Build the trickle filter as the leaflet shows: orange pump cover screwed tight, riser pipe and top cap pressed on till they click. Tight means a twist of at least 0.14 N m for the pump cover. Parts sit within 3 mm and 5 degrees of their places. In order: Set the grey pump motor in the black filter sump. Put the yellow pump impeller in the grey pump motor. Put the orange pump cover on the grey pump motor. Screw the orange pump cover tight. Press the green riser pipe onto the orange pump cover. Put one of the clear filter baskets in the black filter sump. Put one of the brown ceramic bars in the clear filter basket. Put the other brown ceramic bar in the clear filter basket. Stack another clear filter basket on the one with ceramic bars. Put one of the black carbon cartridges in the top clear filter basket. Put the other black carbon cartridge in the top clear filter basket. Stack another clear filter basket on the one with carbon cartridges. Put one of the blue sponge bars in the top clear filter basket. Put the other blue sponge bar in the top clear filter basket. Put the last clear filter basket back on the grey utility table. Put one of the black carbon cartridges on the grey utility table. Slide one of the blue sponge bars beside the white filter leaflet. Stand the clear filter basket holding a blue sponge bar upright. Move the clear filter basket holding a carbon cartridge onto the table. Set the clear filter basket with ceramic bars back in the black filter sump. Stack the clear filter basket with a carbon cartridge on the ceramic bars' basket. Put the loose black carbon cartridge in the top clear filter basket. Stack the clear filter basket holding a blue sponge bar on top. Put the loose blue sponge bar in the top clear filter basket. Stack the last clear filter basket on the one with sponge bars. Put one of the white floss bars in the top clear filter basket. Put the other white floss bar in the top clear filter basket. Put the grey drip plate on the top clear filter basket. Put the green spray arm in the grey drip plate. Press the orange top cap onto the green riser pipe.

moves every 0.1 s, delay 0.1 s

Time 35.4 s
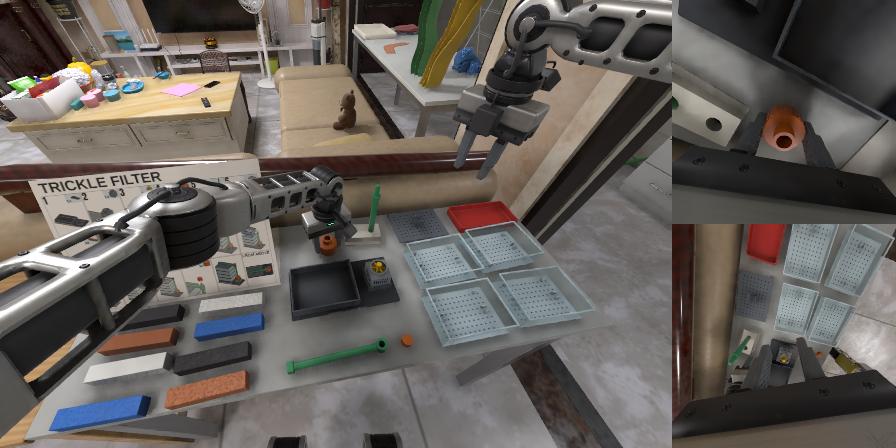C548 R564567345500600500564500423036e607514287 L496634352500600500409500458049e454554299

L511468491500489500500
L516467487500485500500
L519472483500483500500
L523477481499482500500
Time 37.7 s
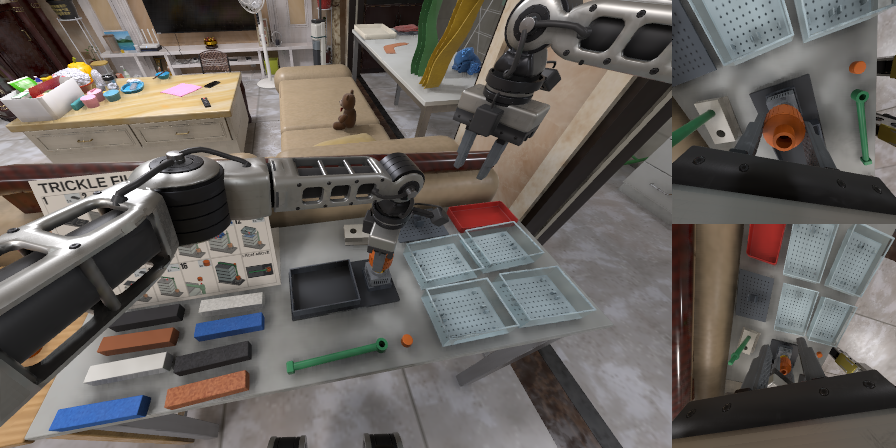C548 R564567345500600500564501423036e607514287 L526613327500600500465500406049e460545301

L501509500
L501509500
L500508500
L500507500
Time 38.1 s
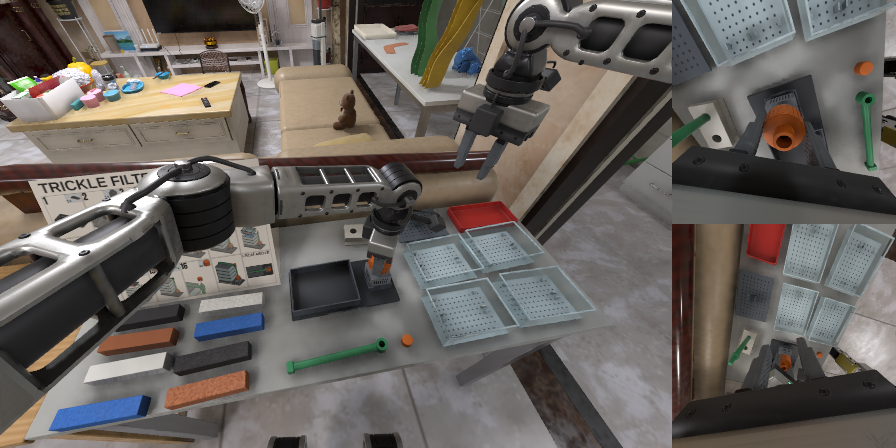C548 R564567345500600500564501423036e607514287 L527617327500600500465500406049e461547300

L500507500
hold
hold
hold
L500503499500521500500
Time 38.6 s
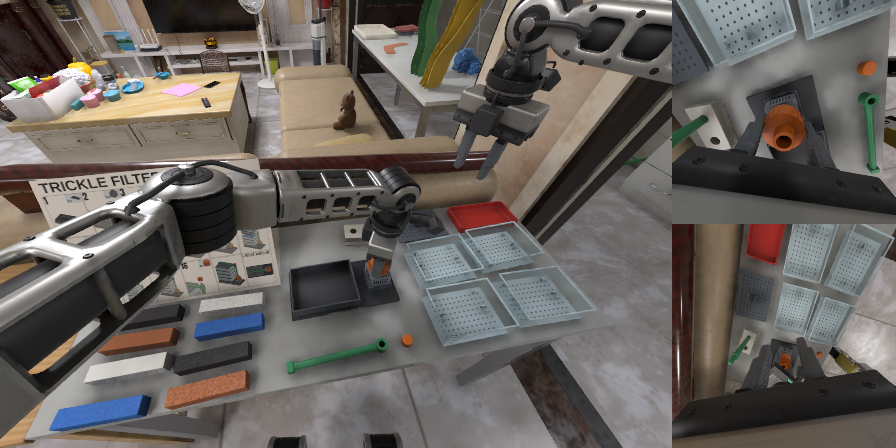C548 R564567346500600501564501423036e607514287 L527618327500600500465500406049e462548300

L500503499500542500500
L500502500500550500500
L500500500500551500500
L499500500500551500500
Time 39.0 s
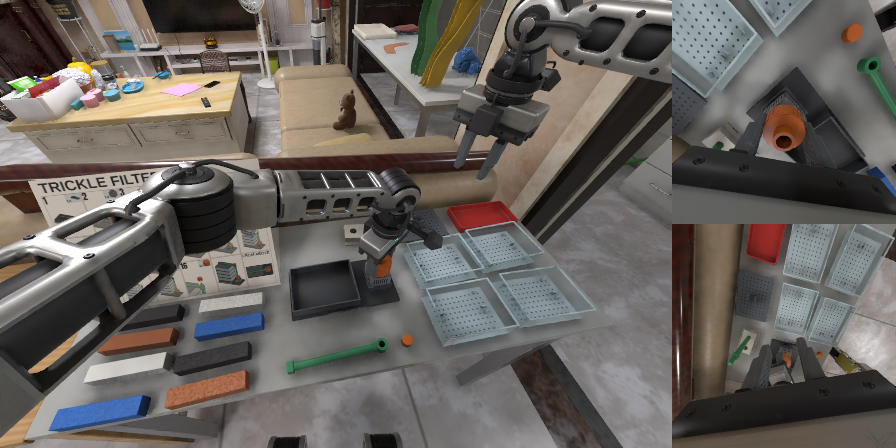C548 R564567345500600500564500423036e607514287 L527619327500600500425500434049e462547300

L499500501500551500500
L499500501500551500500
L500500501500551501500
L500500500500551501500
